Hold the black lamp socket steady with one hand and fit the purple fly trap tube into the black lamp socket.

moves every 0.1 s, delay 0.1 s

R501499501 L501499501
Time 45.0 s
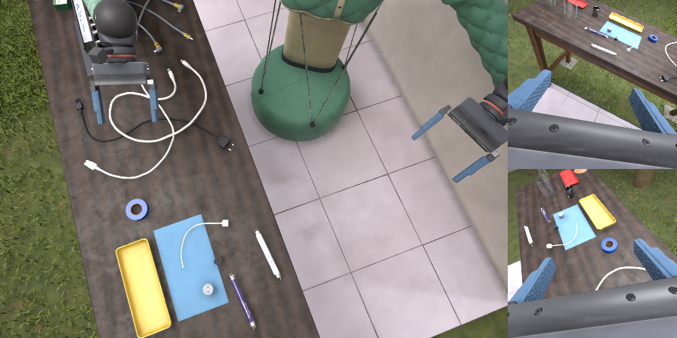C575 R429682327502552415400496495110e382718471 L597674301432551448439500579110e711735375

Re497494500
R500498501e491480505
Re488472509 L500498501
Re488470509
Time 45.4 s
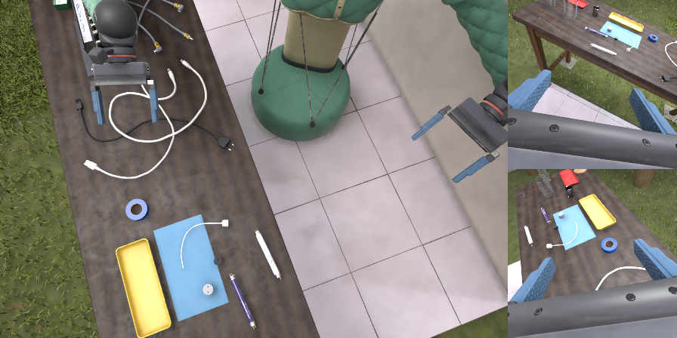C575 R429682327502552415400496495110e378710474 L597674301432551448439500579110e711735375

Re490472506
Re491473505
Re492475506 L501499501
Re494477504
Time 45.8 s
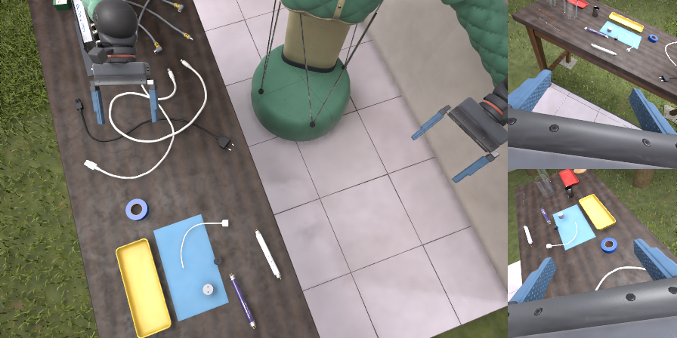C575 R429682327502552415400496495110e374697478 L597674301432551448439500579110e711735375

Re495478502
Re495480502
R501499501e496482501
Re497484500
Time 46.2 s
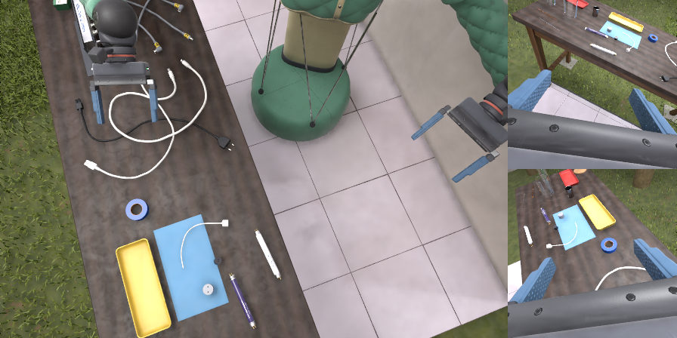C575 R429682327502552415400496495110e371687481 L597674301432551448439500579110e711735375

Re497484500
Re497486501
Re498488499
Re498489499
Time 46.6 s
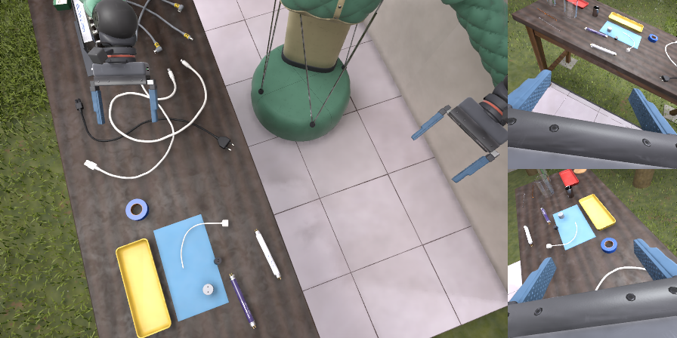C575 R429682327502552415400496495110e370680483 L597674301432551448439500579110e711735375

Re498489499
Re499489497
Re499490497
Re499491497
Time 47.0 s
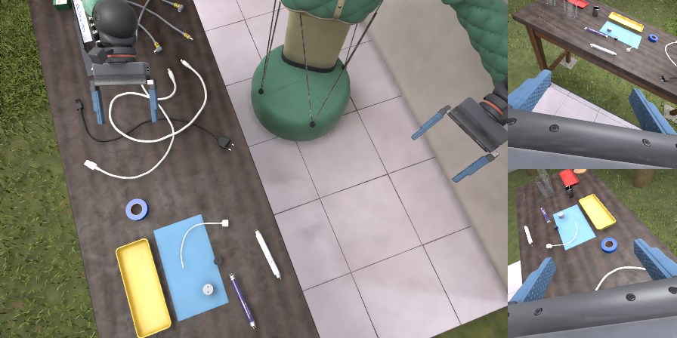C575 R429682327502552415400496495110e370674484 L597674301432551448439500579110e711735375

Re499492498
Re499492498
Re499490497
hold
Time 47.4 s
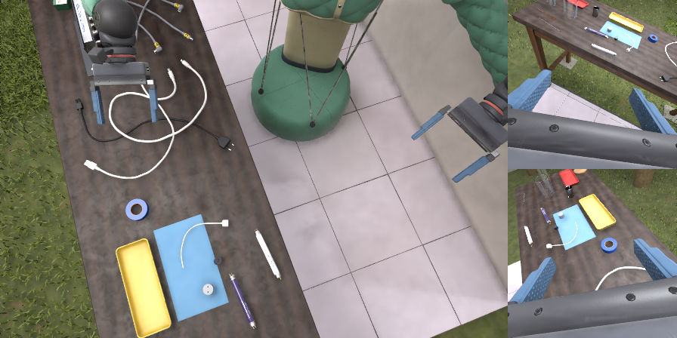C575 R429682327502552415400496495110e369669484 L597674301432551448439500579110e711735375

Re499492497
hold
Re499490497
hold
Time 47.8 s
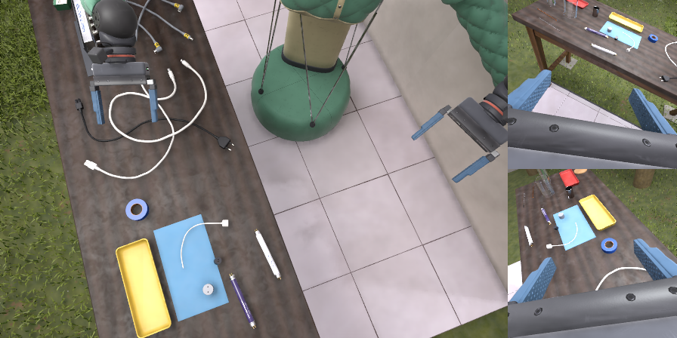C575 R429682327502552415400496495110e369665485 L597674301432551448439500579110e711735375

R500497501e499492497
Re499491496
hold
Re500492496 Le498502498
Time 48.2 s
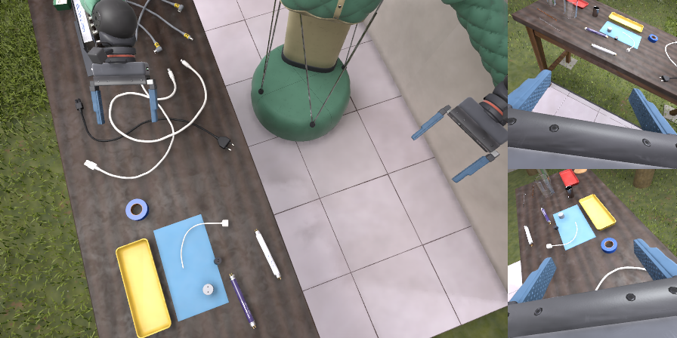C575 R429682327502552415400496495110e369662485 L597674301432551448439500579110e711735375

hold
Re500491496 Le498500498
hold
Re501490496
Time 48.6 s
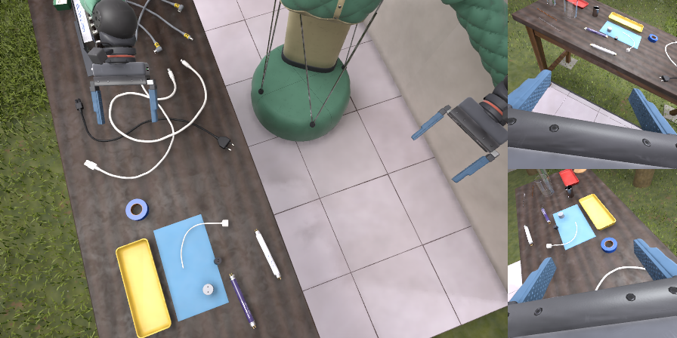C575 R429682327502552415400496495110e369659486 L597674301432551448439500579110e711735375

hold
Re500489497
hold
hold
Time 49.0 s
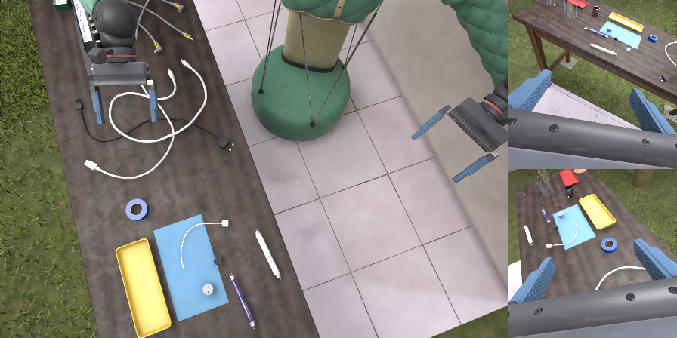C575 R429681327502552415400496495110e369655486 L597674301432551448439500579110e711735375

hold
hold
R507503492500499500496
R514507481500498500489
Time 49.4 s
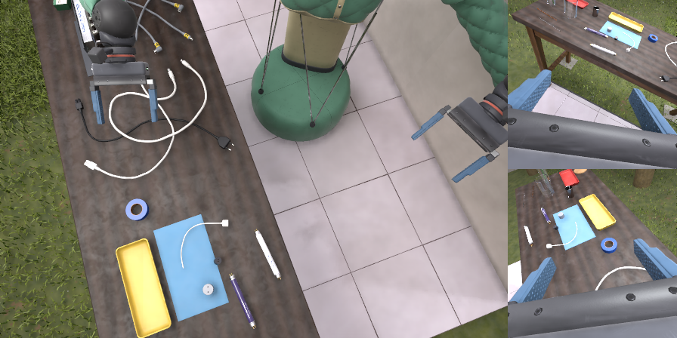C575 R430682326503552415400496494110e369655484 L597674301432551448439500579110e711735375

R522512469501496500500
R528516461501495500486e503492445
R530518457501494500500e506492440
R530517457500494500492e509496440
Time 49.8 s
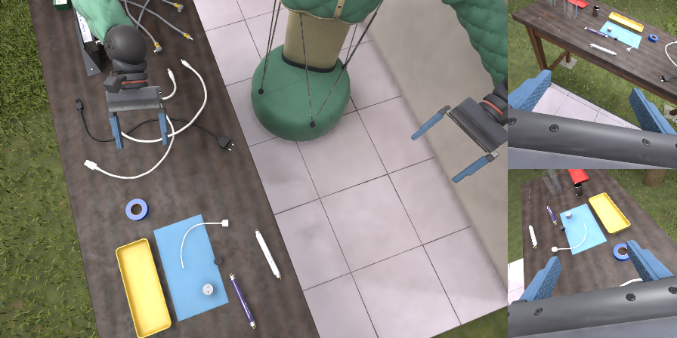C575 R440689309509554416401497487092e370652464 L597674301432551448439500579110e711735375

R530518459500495500500e510500443
R530518459500495500492e513500442
R529518459501495500500
R529519459501495499491
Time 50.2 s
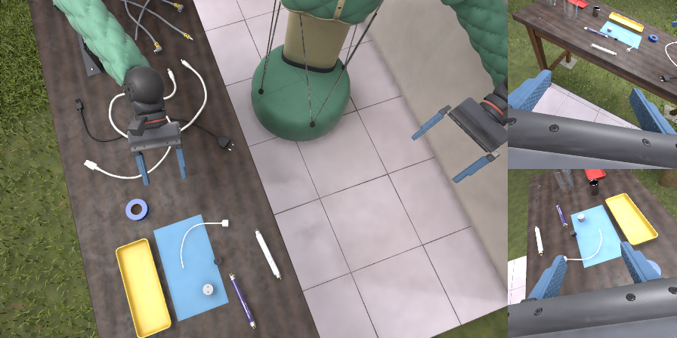C575 R452698291515555418402497480076e375652441 L598674301432551448439500579110e711735375

R529520458500494499500
R528521458500494500491e521506447
R528521458500495500500e524502447
R529520459500495500490e526504448
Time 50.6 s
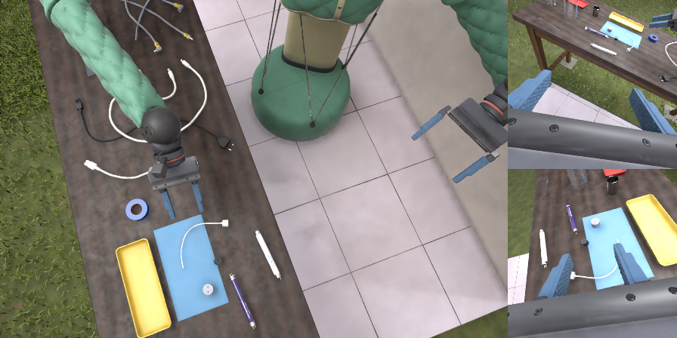C575 R465708272523555420404498471058e383654420 L598674301432551448439500579110e711735375

R527521461501495500500e527509451
R528522459501495499496e531507449
R526524461500495499500e533506451
R526523461500495500500
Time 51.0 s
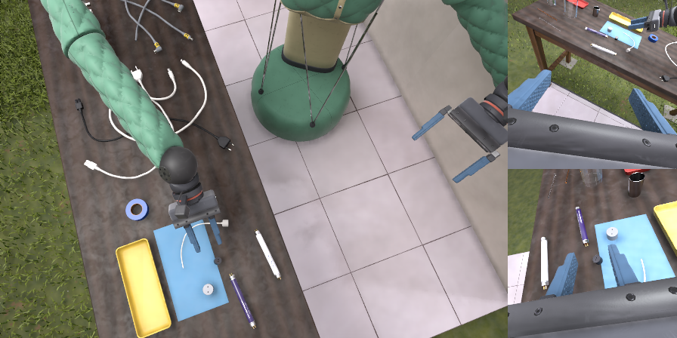C575 R476718254529556423407499464044e394656401 L598675301432551448439500579110e711735375

R525523462500495500500
R524522465500496500500
R517517475500497500500e530501468
R510510485500498500500e522498478
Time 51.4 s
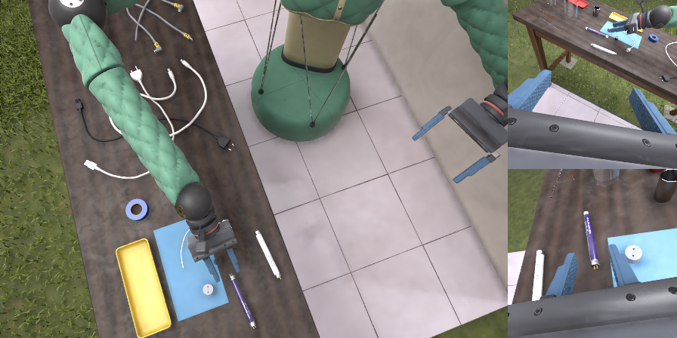C575 R486728239534557425409500458044e407657385 L598675301432551448439500579110e711735375

R503503494
hold
hold
hold
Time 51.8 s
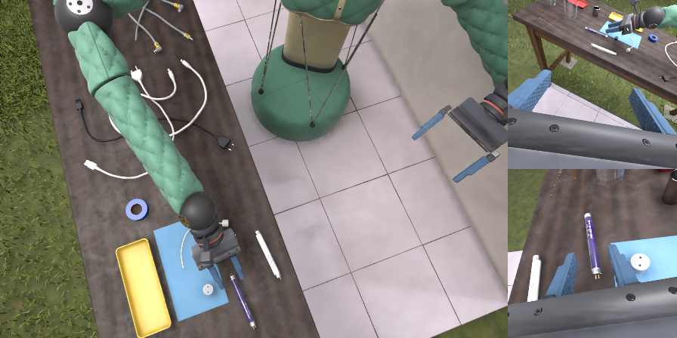C575 R487729237535557425410499457044e409657383 L598674301432551448439500579110e712735375

R501499502
hold
R501501501
R503505498
R505511494500500500494
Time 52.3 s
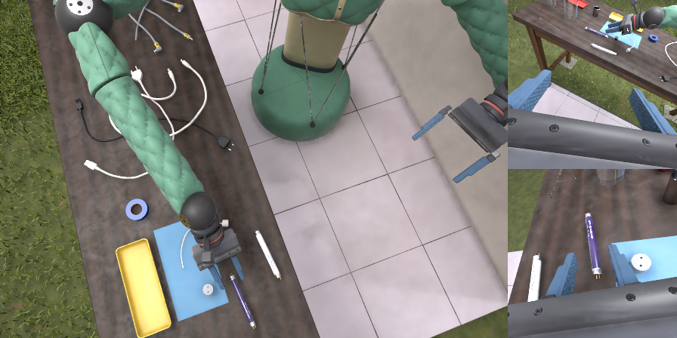C575 R488730237535557425410499457044e410658383 L598674301432551448439500579110e711735375

R507516491
R506517490500501500488
R505515492
R503511495e514508488
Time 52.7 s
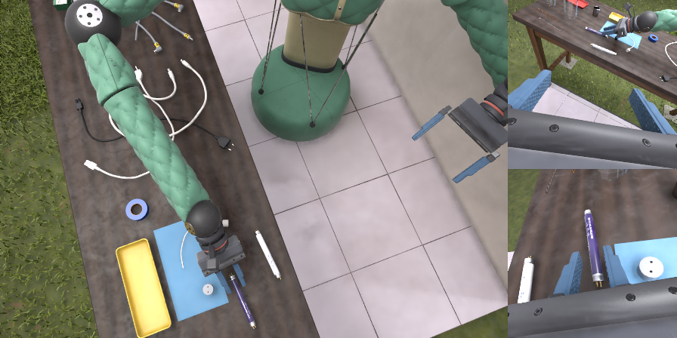C575 R490737232534557425409500458031e414663378 L598675301432551448439500579110e711735375

R502506497e512504490
R502502500e509502493
hold
hold
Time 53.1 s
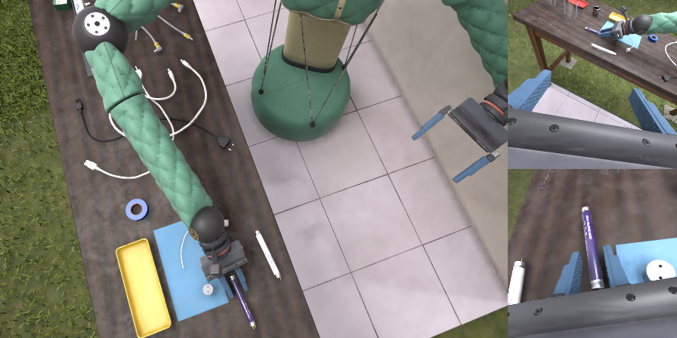C575 R491740231534557425409499458031e415664377 L598674301432551448439500579110e711734376

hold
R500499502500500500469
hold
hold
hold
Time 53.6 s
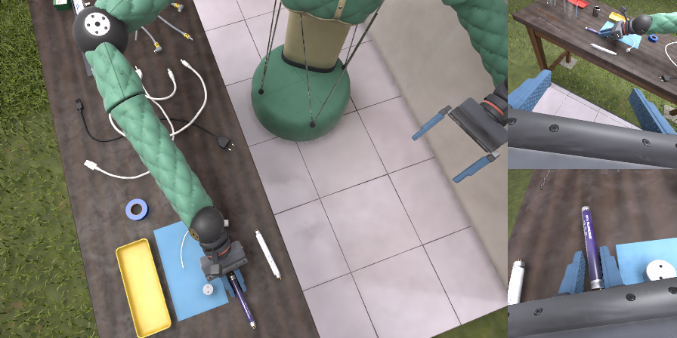C575 R491740230534557425409499458015e416664377 L598674301432551448439500579110e712734376

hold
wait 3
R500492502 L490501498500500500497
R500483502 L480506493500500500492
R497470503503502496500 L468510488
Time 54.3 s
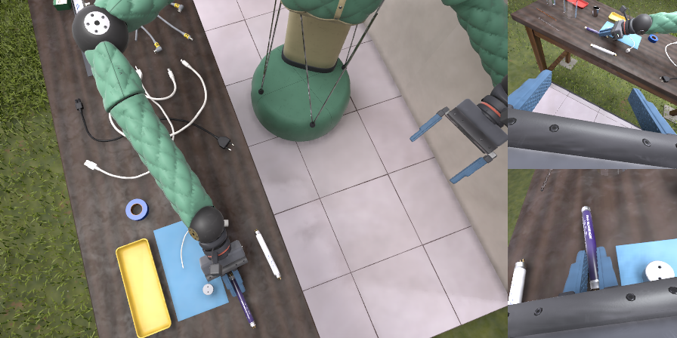C575 R491737230534557425409499458014e415662377 L594676299432551448439500579102e709735373

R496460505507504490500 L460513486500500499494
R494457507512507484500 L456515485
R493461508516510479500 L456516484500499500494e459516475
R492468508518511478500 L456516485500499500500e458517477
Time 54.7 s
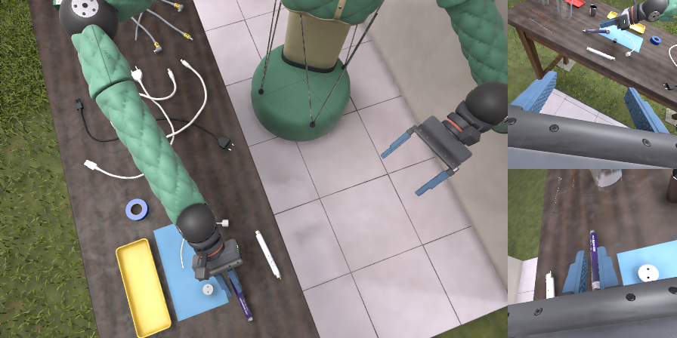C575 R488721232540561431408526470000e412654380 L576683292432552448439500579090e695739363

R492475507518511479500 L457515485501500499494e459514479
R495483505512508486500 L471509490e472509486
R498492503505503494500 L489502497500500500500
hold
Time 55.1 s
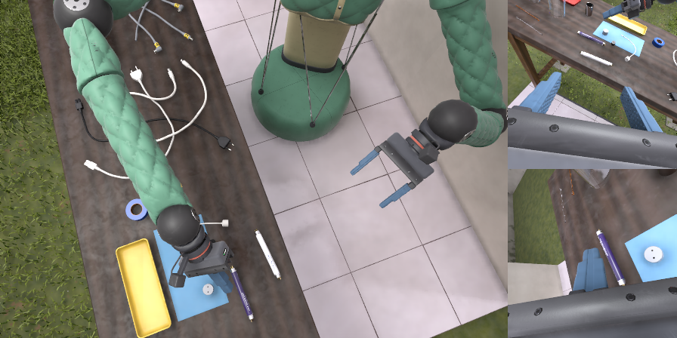C575 R486715234545563437414548486000e410655382 L564688288433553448439500579084e684743357

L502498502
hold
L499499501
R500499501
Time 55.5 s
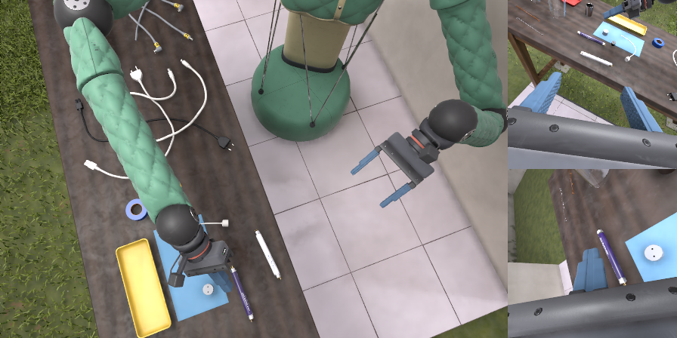C575 R486714234545563437414548486000e410655383 L564687288433553448439500579084e684743357

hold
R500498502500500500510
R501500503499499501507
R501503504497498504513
